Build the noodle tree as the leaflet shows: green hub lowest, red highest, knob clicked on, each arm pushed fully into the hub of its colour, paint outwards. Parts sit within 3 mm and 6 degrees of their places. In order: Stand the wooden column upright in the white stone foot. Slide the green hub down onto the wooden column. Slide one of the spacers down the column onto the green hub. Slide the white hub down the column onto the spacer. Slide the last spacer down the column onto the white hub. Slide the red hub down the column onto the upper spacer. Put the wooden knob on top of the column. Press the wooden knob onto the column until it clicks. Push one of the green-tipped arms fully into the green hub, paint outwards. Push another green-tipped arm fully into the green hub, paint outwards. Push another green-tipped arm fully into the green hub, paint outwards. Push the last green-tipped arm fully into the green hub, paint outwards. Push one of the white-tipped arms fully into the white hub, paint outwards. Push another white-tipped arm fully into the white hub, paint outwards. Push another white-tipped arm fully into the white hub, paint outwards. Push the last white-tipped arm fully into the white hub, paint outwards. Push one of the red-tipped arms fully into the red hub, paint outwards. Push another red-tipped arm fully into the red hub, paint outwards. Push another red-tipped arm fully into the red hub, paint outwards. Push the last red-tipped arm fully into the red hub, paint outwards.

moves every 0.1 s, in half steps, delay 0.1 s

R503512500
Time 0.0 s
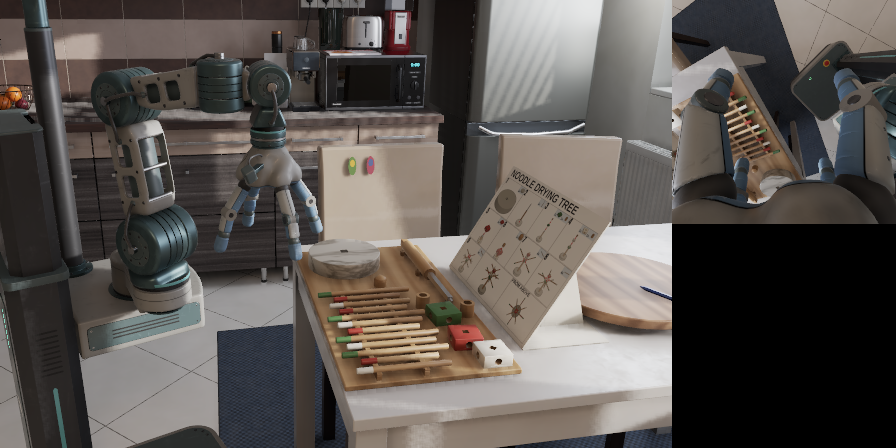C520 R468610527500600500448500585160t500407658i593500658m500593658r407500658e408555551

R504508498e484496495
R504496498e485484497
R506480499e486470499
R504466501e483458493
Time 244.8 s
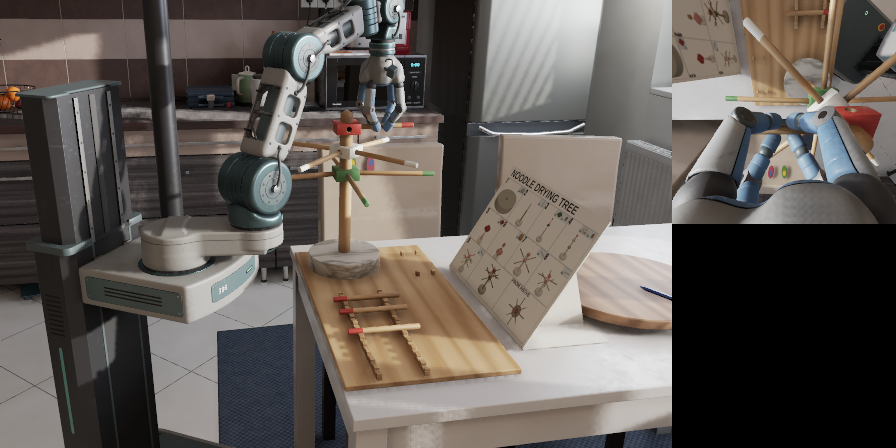C520 R523584646502600501418501558016t500483657i517500657m500519657r481500657e478542595

Ri487501493m497485492r516501492
Rm497485493
Rm497485493r515501493
Ri487501494m497485493r515501493
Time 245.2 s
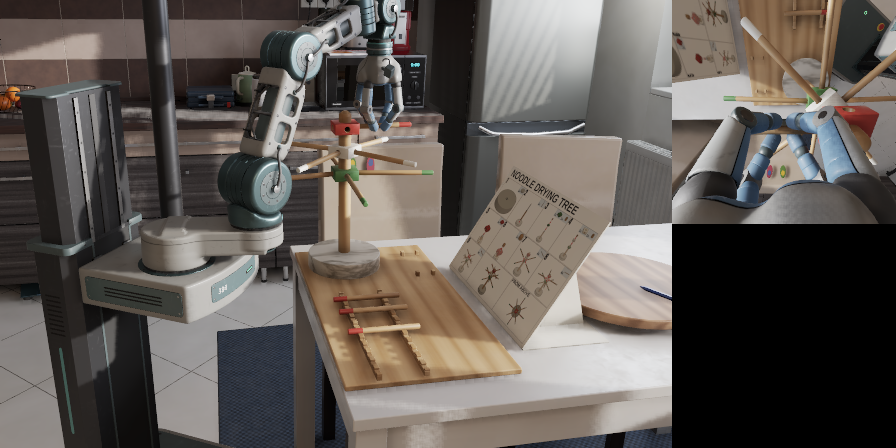C520 R522584646502600501418501558016t500483657i517500657m500519657r481500657e478542594

Rt500506497i492500496m498490495r510500495
Rt500501499i498500499m500498499r502500499
Rt500498500i501500500m500502500r498500500
Rt500497500i503500500m500503500r497500500
Rt500493500i507500500m500506500r494500500
Rt500492500i508500500m500507500r493500500
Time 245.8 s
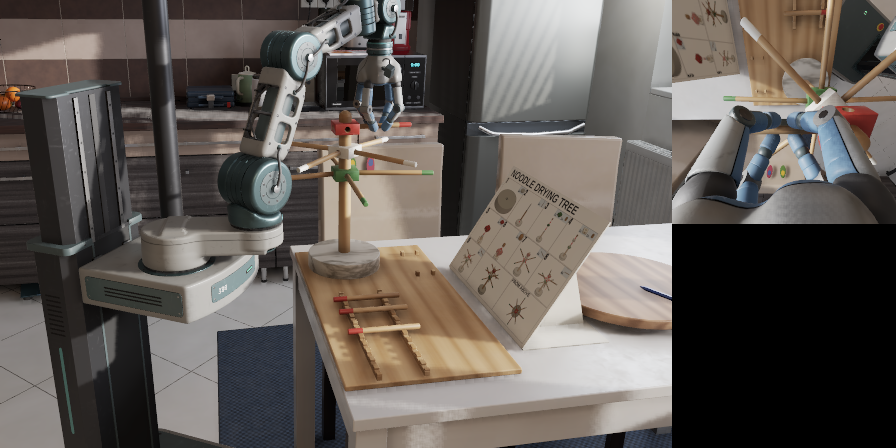C520 R522584646502600501418501558022t500480657i520500657m500522657r478500657e478542594

Rm500505500r495500500
Rt500498500i502500500m500501500r499500500
R503498500
R503488500499500502500
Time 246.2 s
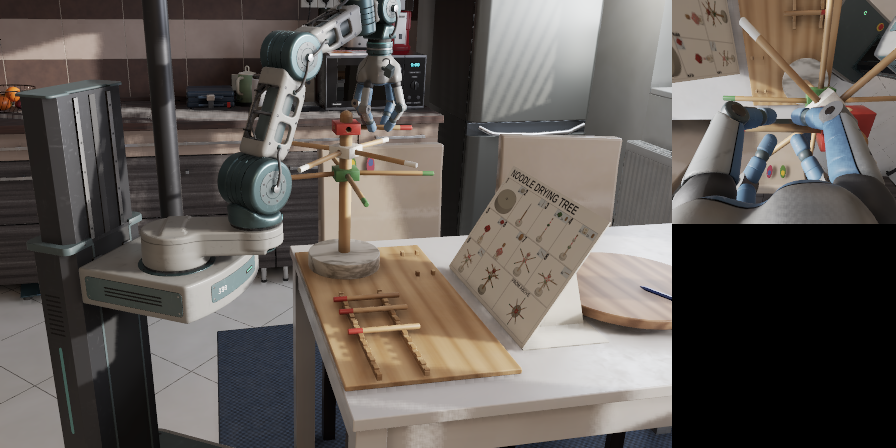C520 R522584646502600501418501558034t500473657i526500657m500527657r473500657e478542594

R504476498
R505466494500504503500
R507466483500508503500
R511480461499514502500
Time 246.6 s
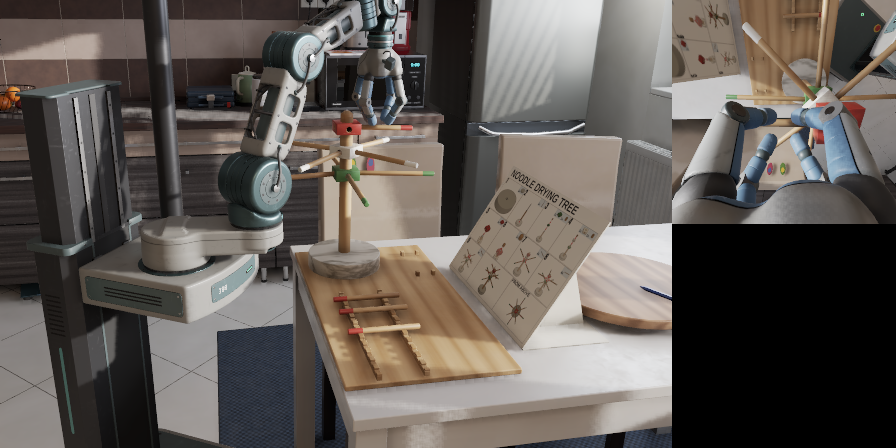C520 R523578645501600501419500559033t500474657i526500657m500526657r474500657e479543596

R513500438499522502500
R515524415499534502500
R516544400500540500500
R517558396500542500500
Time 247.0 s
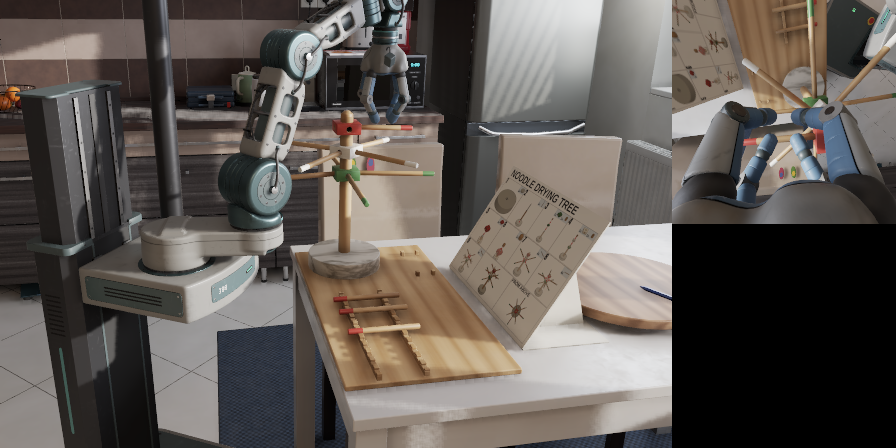C520 R525580631500600500432501574033t500474657i526500657m500526657r474500657e476540584

R515566395502544501500
R514570396502546501500
R511572397502546501500
R511574397502544501500
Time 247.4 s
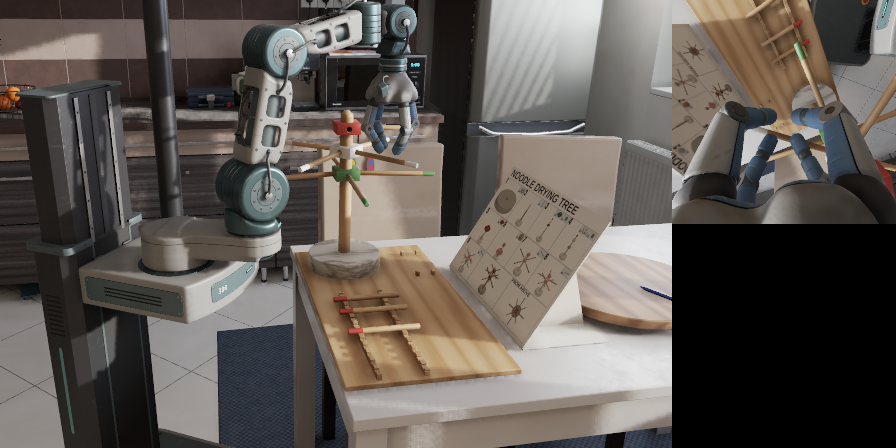C520 R527593609501600499459501591033t500474657i526500657m500526657r474500657e469538568

R511576394502546501500
R507576399500546500500
R502580402500546500500
R498586407500546500500
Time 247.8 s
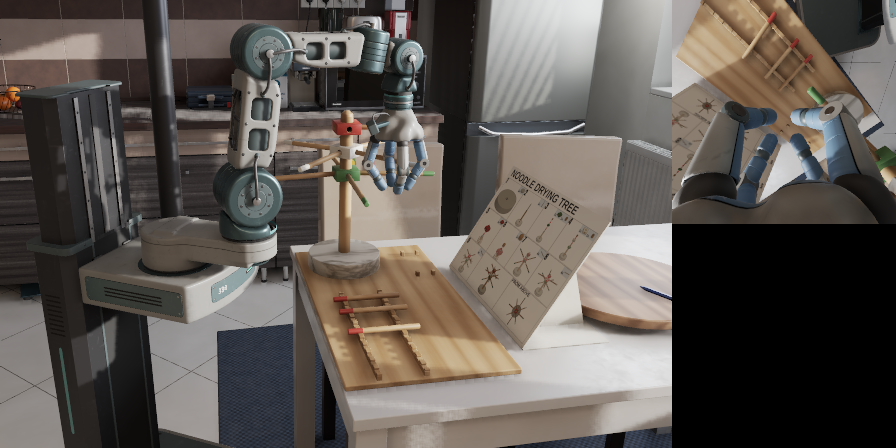C520 R528609587500600500492500600033t500474657i526500657m500526657r474500657e465537559

R492590412500546500500
R487592416498548499500
R484592417498548499500
R484594417500548500500
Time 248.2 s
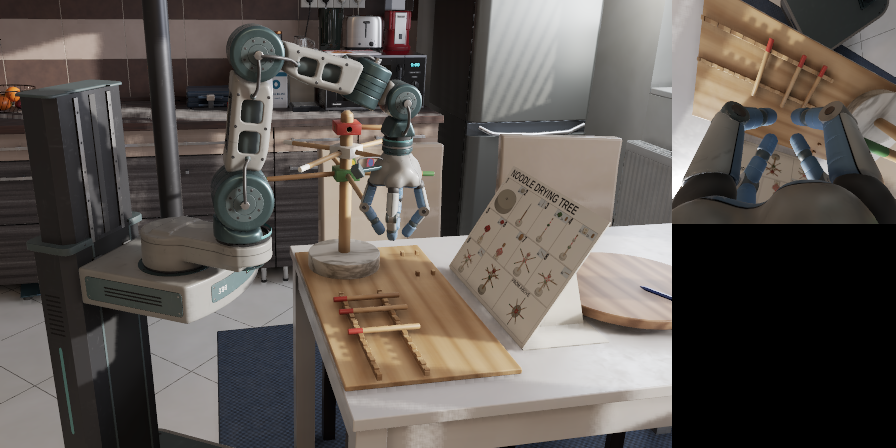C520 R526628569500600500527500596033t500474657i526500657m500526657r474500657e464537554

R485594425500544500500
R489588440500534500500
R494578461498522499500
R500558480498512499500
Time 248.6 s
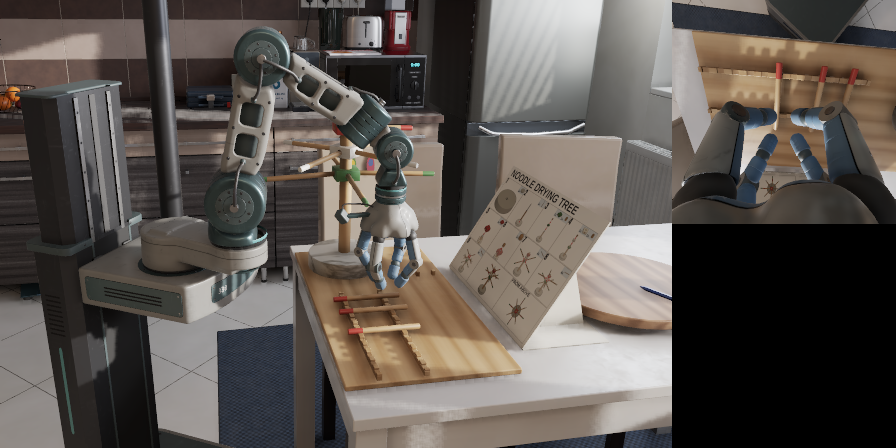C520 R522647554500600501553500585033t500474657i526500657m500526657r474500657e471539550

R503536492
R504516498
R503506500500500500500
hold
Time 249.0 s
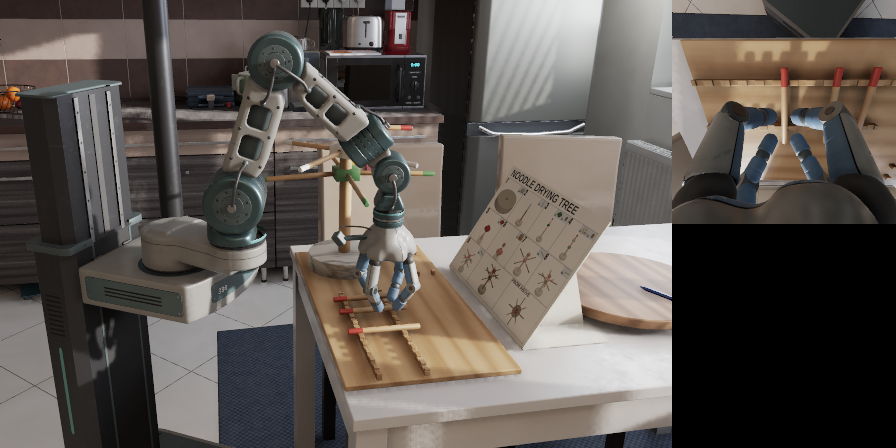C520 R522654552500600500556500583033t500474657i526500657m500526657r474500657e474540550

hold
Rm500499500r501500500
Rt500504499i495500499m500494498r506500498
R503504500t500501500i500500501m500499500r501500500
Rt500504499i495500499m500494498r506500498
Rt500499500i501500500m500501500r499500500
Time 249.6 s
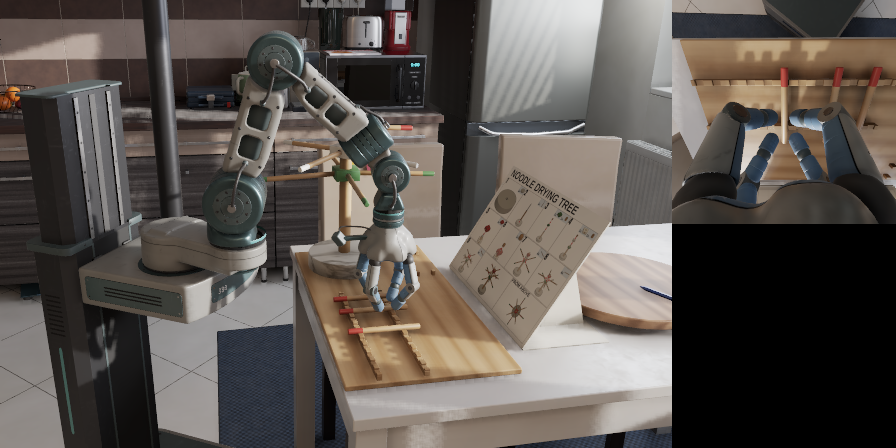C520 R522654552500600500556500583026t500477657i523500657m500522656r478500656e474540550

Rt500503499i494500498m500495498r505500498
R503506500t500499501i500500501m500501501r499500501
R503516500t500503499i495500498m500495498r505500498
R502532501t500507497i490500496m500491496r509500496
R502550501t500499500i502500501m500503501r498500501
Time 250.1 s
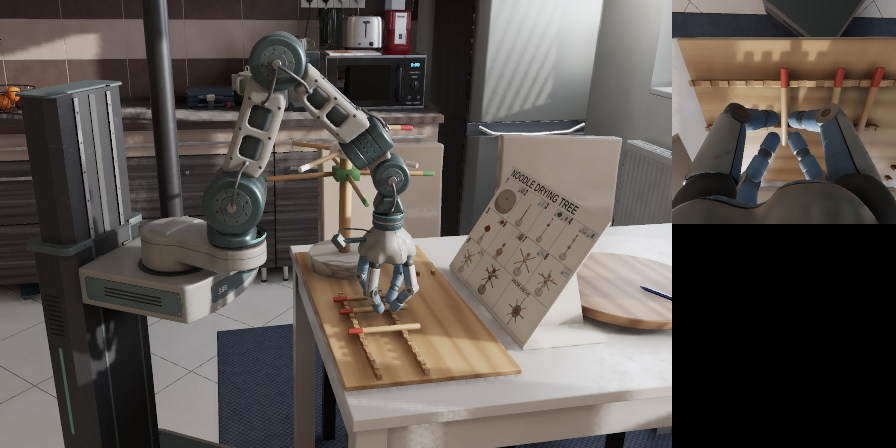C520 R522657552500600500556500583019t500480656i518500655m500518655r482500655e476541550

R503558502t500497502m500506503
R504548501
R503534500
R503526500
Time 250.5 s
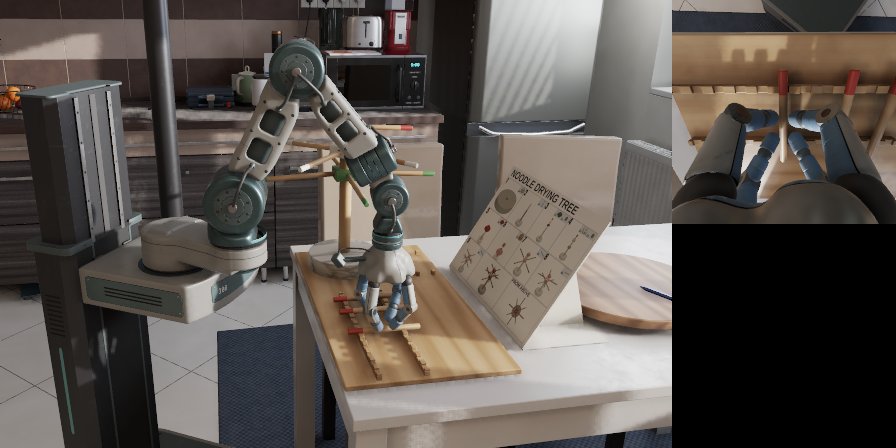C520 R522666553500600500556500583027t500477658i522500657m500523657r478500657e484544550

R503522500
hold
hold
hold
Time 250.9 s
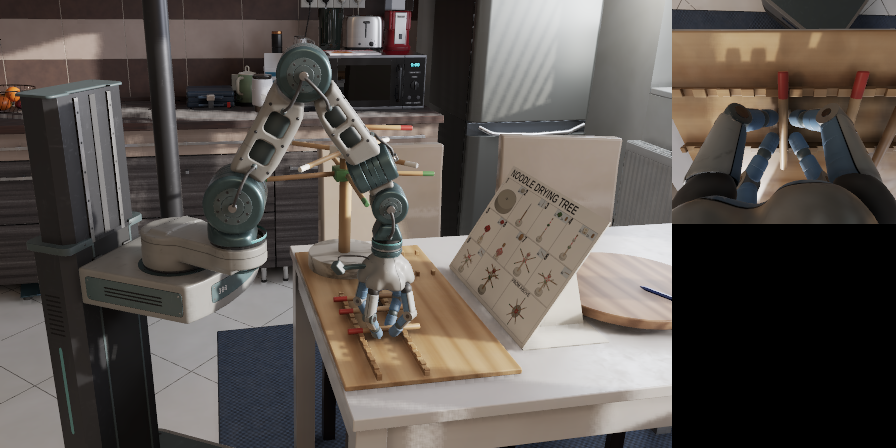C520 R522669553500600500556500583027t500477658i523500657m500523658r477500657e486545550

hold
Rt500505500i495500500m500495500r504500501
hold
Rt500506500m500495500r504500500
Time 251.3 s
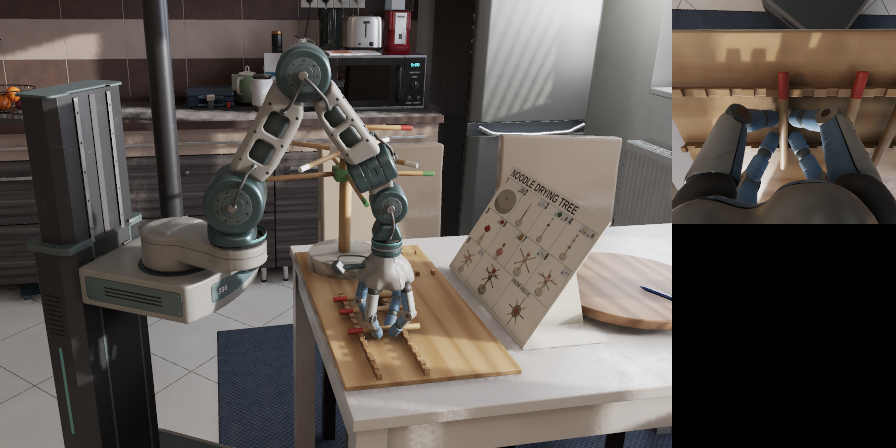C520 R522669553500600500556500583022t500480658i520500658m500521658r479500658e486545550

Rt500502499i499500499m500498499r502500499
Rt500505497i493500496m500493496r507500496
Rt500508495i487500493m500487493r513500493
Rt500510495i484500492m500484492r515500492
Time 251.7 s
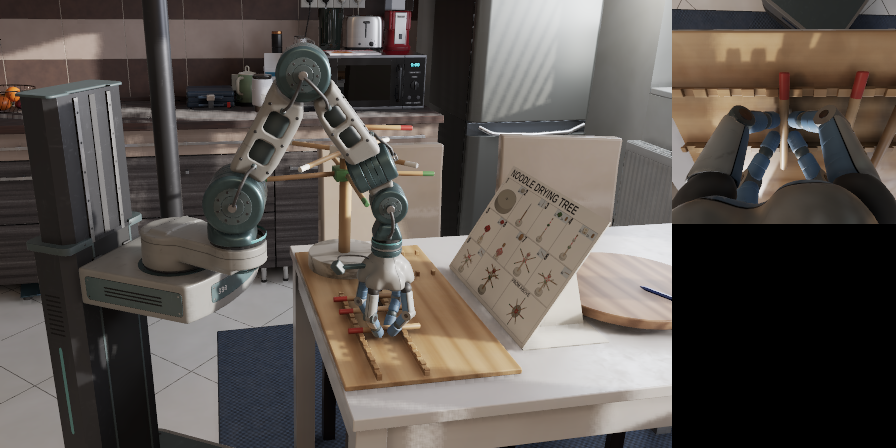C520 R522669553500600500556500583018t500482657i519500657m500519657r481500657e486545550

Rm500486493r514500493
hold
Rr513500494
R503500500
R503490500
R503476500
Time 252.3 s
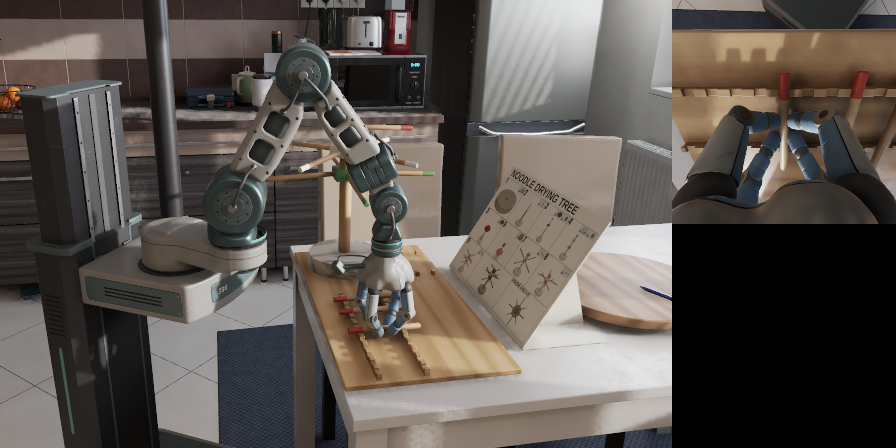C520 R522668553500600500556500583017t500482657i518500656m500518657r482500656e485544550

R499456504500504500500
R495434511500508500500
R485412524500518503500e392464503
R478400536500526503500
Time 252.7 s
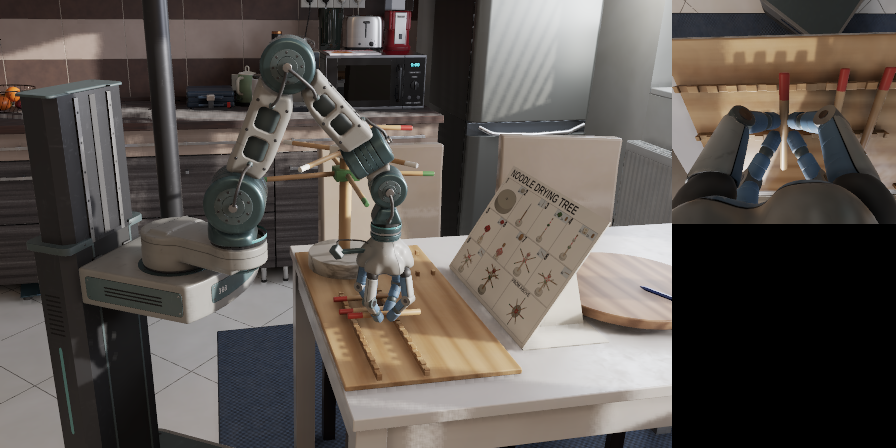C520 R521656554501600500560500580017t500482657i518500656m500518657r482500656e472539551

R474394546502532501500
R473394554502534501500
R472396559500536503500
R472398562500536503500
